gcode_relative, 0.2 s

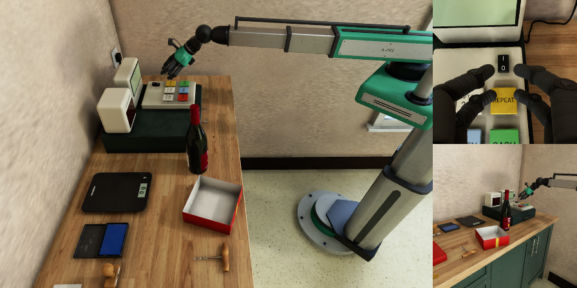R 847 633 188, 50 50 -71, 71 -71 0, 22, tips 18 -19 147, 18 19 147, -18 19 147, -18 -19 147. Camera -72 1272 811, 49 -52 -70, -72 -69 1

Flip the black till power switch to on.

G91 G1 X4.8 Y4.8 Z-0.1 A0.0 B0.0 C0.0 S12.5
M100 (thumb) 0.0 4.6 0.7
M100 (index) 0.0 -5.9 -0.6
M100 (middle) 0.0 -5.4 -0.5
M100 (ring) 0.0 5.4 -0.5
